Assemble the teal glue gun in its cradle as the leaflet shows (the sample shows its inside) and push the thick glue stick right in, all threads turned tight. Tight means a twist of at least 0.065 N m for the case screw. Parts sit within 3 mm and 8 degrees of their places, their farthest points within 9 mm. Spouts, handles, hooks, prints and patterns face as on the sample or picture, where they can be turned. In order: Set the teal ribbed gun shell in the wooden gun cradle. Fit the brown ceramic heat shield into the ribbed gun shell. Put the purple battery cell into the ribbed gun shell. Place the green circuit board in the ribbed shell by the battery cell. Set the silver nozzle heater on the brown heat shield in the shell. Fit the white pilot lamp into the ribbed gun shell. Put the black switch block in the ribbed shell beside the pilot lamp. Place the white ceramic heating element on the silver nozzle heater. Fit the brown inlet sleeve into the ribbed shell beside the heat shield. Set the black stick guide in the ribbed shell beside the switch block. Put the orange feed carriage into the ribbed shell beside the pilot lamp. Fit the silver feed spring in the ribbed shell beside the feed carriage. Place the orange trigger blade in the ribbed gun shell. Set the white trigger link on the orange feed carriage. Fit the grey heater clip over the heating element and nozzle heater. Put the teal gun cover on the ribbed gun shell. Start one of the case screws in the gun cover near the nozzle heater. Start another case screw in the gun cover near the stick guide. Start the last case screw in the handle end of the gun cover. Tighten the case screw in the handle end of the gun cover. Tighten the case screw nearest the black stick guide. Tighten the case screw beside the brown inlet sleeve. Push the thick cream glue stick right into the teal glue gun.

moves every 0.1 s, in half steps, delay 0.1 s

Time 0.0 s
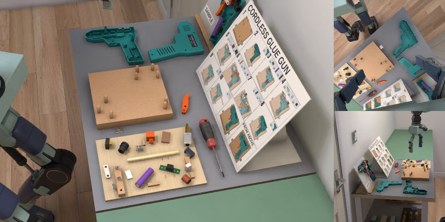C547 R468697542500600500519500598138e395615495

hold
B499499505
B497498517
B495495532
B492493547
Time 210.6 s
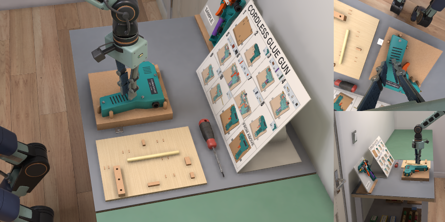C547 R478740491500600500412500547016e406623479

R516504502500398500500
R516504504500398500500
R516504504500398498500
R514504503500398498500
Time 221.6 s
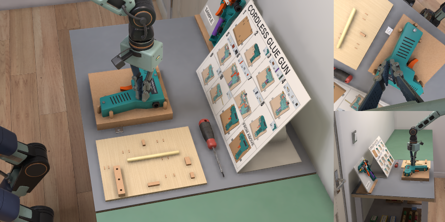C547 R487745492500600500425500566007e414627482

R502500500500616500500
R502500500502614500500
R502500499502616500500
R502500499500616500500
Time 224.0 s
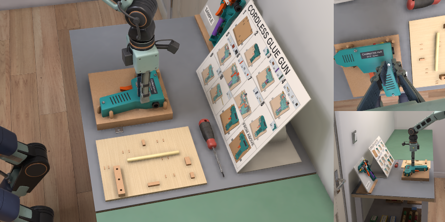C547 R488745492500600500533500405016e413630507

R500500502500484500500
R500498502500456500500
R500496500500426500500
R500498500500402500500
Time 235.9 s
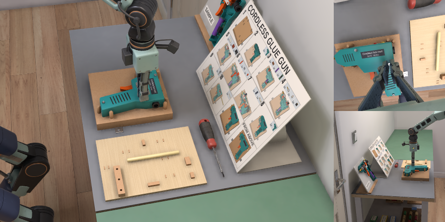C547 R488745492500600500533500405007e413631508

hold
R500502502
hold
hold
R500500502498454500500
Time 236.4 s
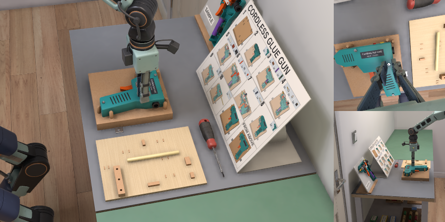C547 R488745492500600500532500405016e413631508

R500500502498410500500
R500500500500396500500
R500500500500400500500
R500500500500438500500
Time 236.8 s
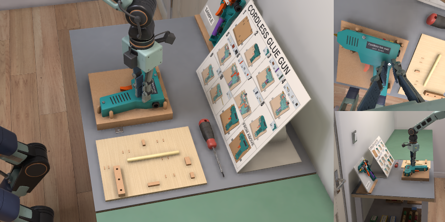C547 R488745492500600500582500442016e413629503

R498502500500478500484
hold
hold
hold
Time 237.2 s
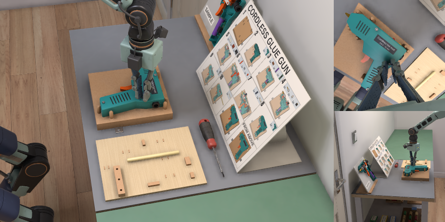C547 R487745492500600499591500459008e413629502

hold
hold
R500500500500508500500
R500500500500544500500
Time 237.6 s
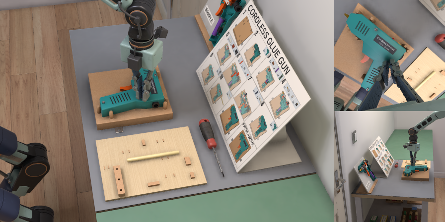C547 R487745492500600499591499458007e413629502

R502500500500586500500
R500500500500604500500
R500500500500600500500
R500500500500562500500
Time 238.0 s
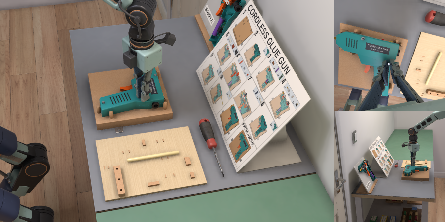C547 R488745492500600499550500414007e413630507

R500500500500524500510
R500500500500504500509
hold
hold
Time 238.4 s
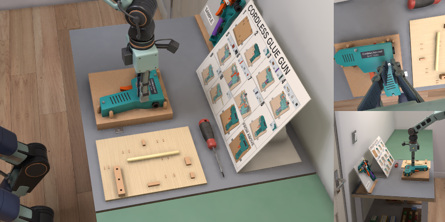C547 R488745492500600500533500406016e413631508

hold
hold
R500488500
R501478502500494500500
R503482505500468500500
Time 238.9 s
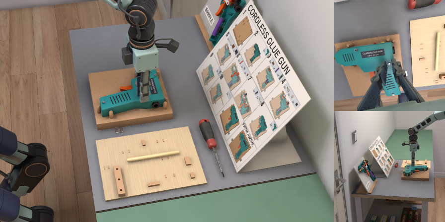C547 R488743492500600500534500406016e412630508

R504492509500438500500
R504498511500414500500
R505498512500402500500
R507496514500396500500
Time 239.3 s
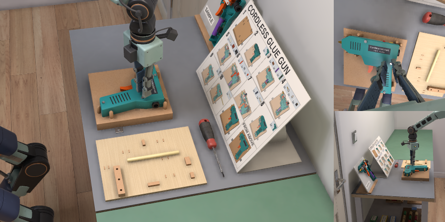C547 R488741494500600500575500434016e412629504

R506496516500394500500
R505496515500396500500
R505498514500398500500
R505498514500396500500
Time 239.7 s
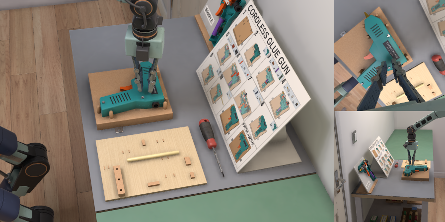C547 R490740498500600499600500507016e412628500

R505498514500396500500
R505496514500396500500
R506498516500396500500
R506500516500396500500
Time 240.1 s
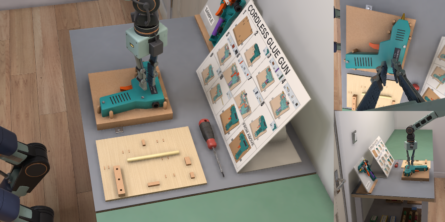C547 R491740501500600500564500576016e413628496

R505500514500396500500
R505500514500396500500
R505500514500396500500
R505502514500396500500
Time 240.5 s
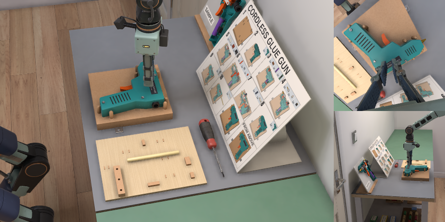C547 R492740504500600500491500600016e415629492

R504502511500396500500
R504502511500396500500
R505502514500396500500
R505502514500398500500
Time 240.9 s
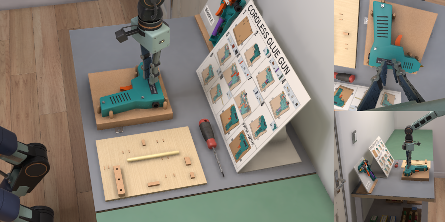C547 R493740507500600500423500564016e417630488

R505502512500396500500
R505504512500394500500
R505504512500394500500
R505504514500396500500
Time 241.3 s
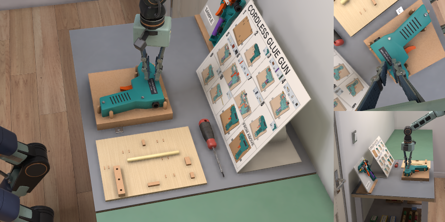C547 R494741509500600500400500490016e420632484

R505502514500398500500
R505504514500400500500
R505506515500406500500
R506506518500426498500
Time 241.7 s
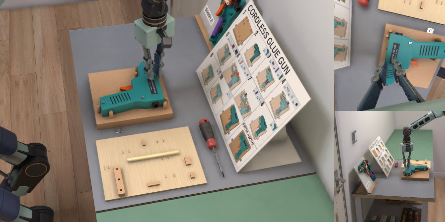C547 R495741512499600500435500424016e423634480

R506506516500450498500
R504510509500474500500
R501514504
R500510500
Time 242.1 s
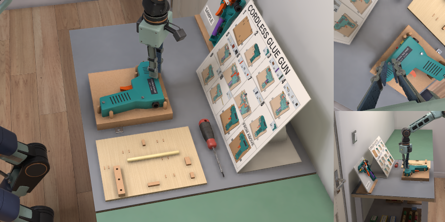C547 R496743515500600500463500407016e426636479

hold
R500500500
hold
hold
R500502500
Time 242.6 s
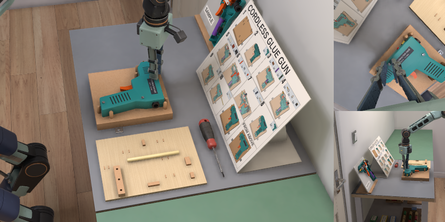C547 R496744515500600500463500407016e426637479

R500502500500500500484
R500502500
hold
hold
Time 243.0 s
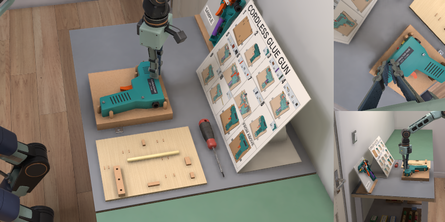C547 R496745515500600500463500407008e426637479

hold
hold
R500500500500504500500
R500500500500528500500
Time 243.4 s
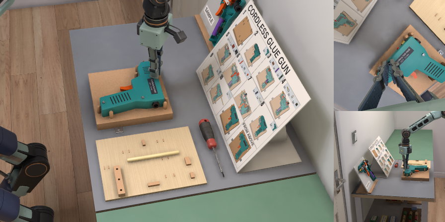C547 R496745515500600500462500408007e426637480

R500500500500556500500
R500500500500582500500
R500500500500598500500
R500500500500606500500
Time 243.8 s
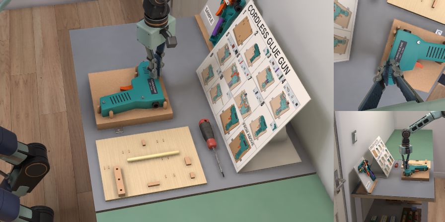C547 R496745515500600500418500443007e424635484

R500500500500610500500
R500500500500608500500
R500500500500608500500
R502500500500608500500
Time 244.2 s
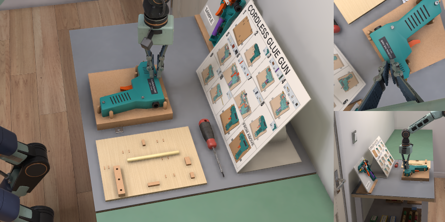C547 R496745515500600500402500522007e422634490

R502500500500608500500
R502500500500610500500
R502500500500608500500
R502500500500608500500
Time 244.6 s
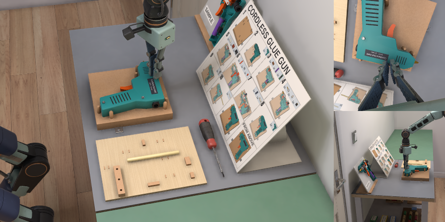C547 R496745515500600500450500587007e421634496

R502500499500608500500
R502500499500610500500
R502500499500610500500
R502500499500610500500
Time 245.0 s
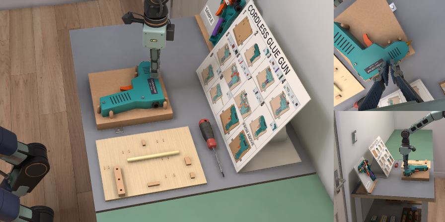C547 R496745515500600500530500595007e420634501

R502500499500608500500
R502500499500608500500
R502500499500608500500
R502500499500608500500
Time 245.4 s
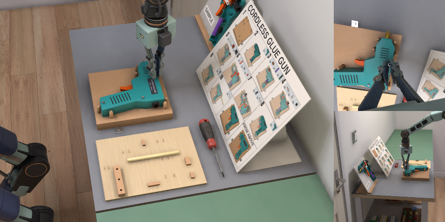C547 R496745515500600500590500543007e419635507

R500500498498608500500
R500500498498610500500
R500500498500610500500
R500500498500608500500
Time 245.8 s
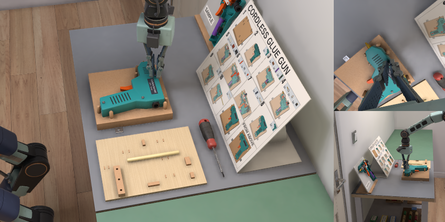C547 R496745515500600500593500462007e417636513

R500500498498604500500
R500500498498590500500
R500500498500570500500
R500500498500540500500
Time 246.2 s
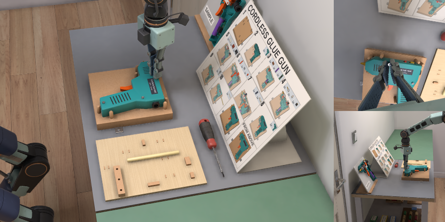C547 R496745515500600500549500413007e416638519

hold
hold
R500500500500500500510
R500500500500500500509
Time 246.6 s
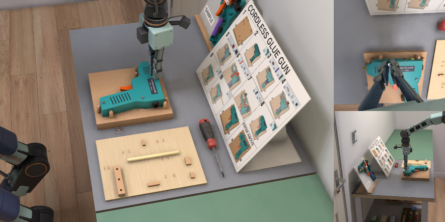C547 R496745515500600500544500410007e416638519

hold
hold
R500500500500494500500
R500498500500470500500
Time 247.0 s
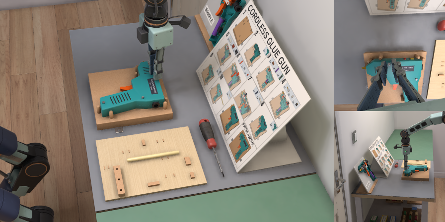C547 R496745515500600500545500411016e416638519

R498498501500440500500
R498498500500412500500
R500498500500392502500
R500498500500384502500
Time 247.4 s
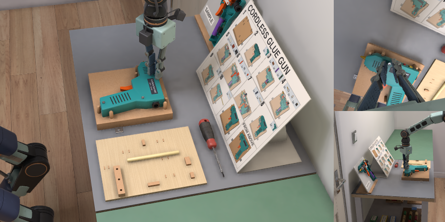C547 R496744515499600500588500453016e417636514

R500500500500384500500
R500500500500384500500
R500500500500384500500
R500500500500384500500
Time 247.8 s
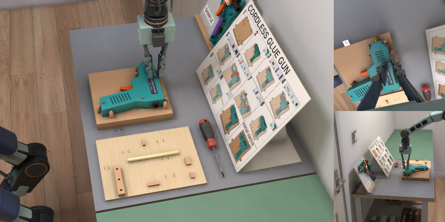C547 R496744515500600499592501539016e418634508

R500500500500384500500
R500500500500382502500
R500500500500382502500
R500500500500384500500
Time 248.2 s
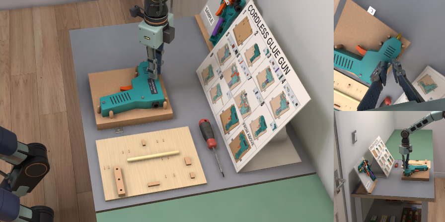C547 R496744515500600499528501596016e420634501

R500500500500382500500
R500500500500384502500
R500500500500384502500
R500500500500384500500
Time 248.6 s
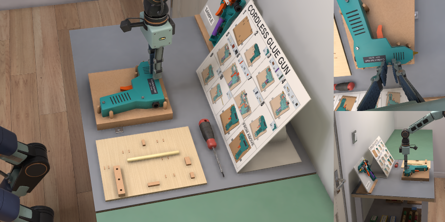C547 R496744515500600499444501583016e421633495

R500500500500382500500
R500500500500382502500
R500500500500384502500
R500500500500384500500
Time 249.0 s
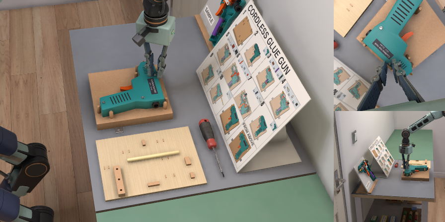C547 R496744515500600499400500508016e423634489

R500502500500384500500
R500502500500384502500
R500502500500382502500
R500500500502384500500
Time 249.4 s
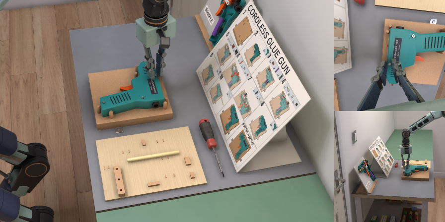C547 R496744515500600499431499428016e425636483

R498500500502388500500
R500500500500402500500
R500500500500424500500
R500502500500458500500
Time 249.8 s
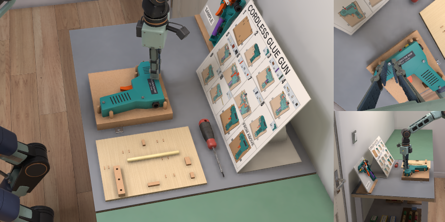C547 R496744515500600500496500400016e426637477

R500502500
R500500502500498500500
hold
hold
R502500500
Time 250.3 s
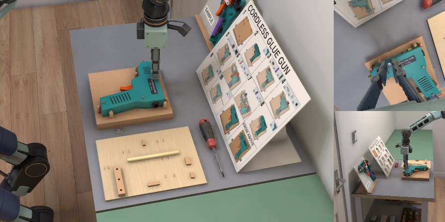C547 R496744515500600500503500400016e427638476

R502500499500500500484
hold
hold
hold
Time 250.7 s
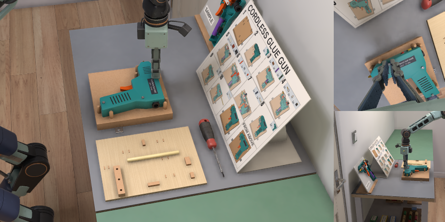C547 R497744515500600500503500400008e427638476

R500500500
hold
R500500500500506500500
R500500500500530500500
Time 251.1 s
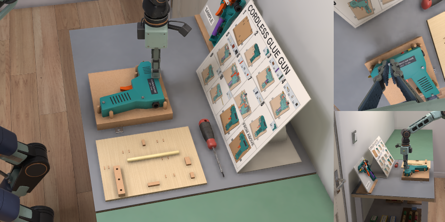C547 R497744515500600500501500400007e427638476

R500500500500558500500
R500500500500586500500
R500500500500606500500
R500500500500616500500
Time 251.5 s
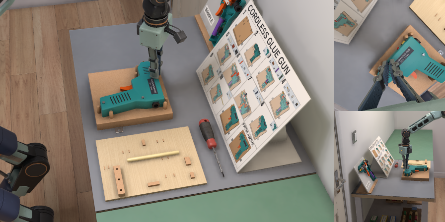C547 R496744515500600500443500418007e425636481

R500500500500616500500
R500500500502616500500
R500500502500616500500
R501500502500616500500
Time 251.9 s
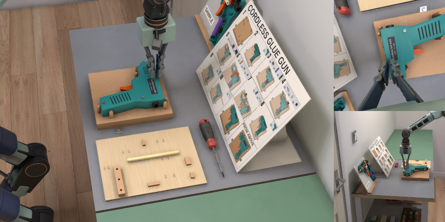C547 R496745515500600500400500491007e423634487

R502500500500616500500
R502500500500616500500
R502500500500616500500
R502500500500618500500
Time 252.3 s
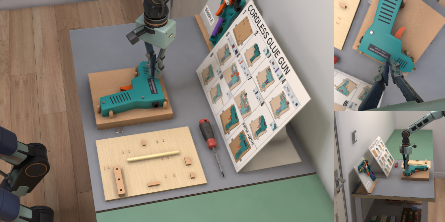C547 R496745515500600500430500571007e421634494

R502500500500616500500
R502500500500616500500
R502500500500616500500
R502500499500618500500
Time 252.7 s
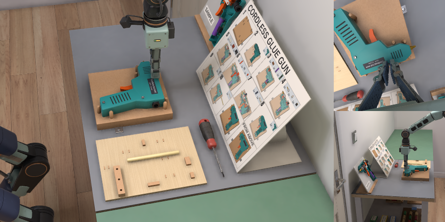C547 R496745515500600500511500599007e420633500

R502500499500616500500
R502500499500614500500
R502500499500616500500
R502500499500616500500
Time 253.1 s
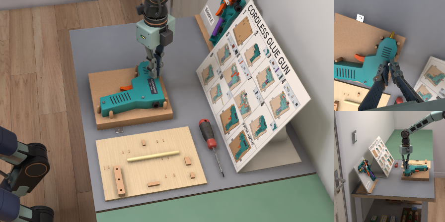C547 R496745515500600500583500555007e419634506

R502500499500616500500
R502500499500616500500
R502500499500616500500
R500500498500616500500
